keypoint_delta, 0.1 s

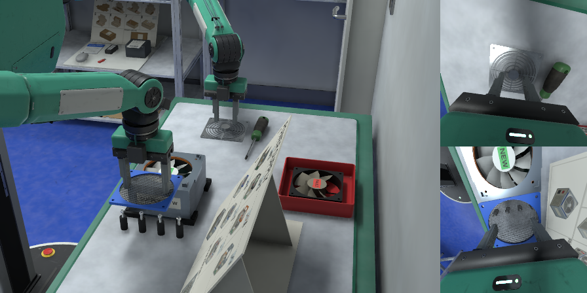R -153 656 944, 1 100 0, 98 -1 -22, 73. L 13 747 1399, 0 100 0, 98 0 -22, 42. Base. Camera 795, 0 52 86, 100 0 0

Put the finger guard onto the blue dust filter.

R512497547496500502505500500 L500500500500500500500500500 B500500500
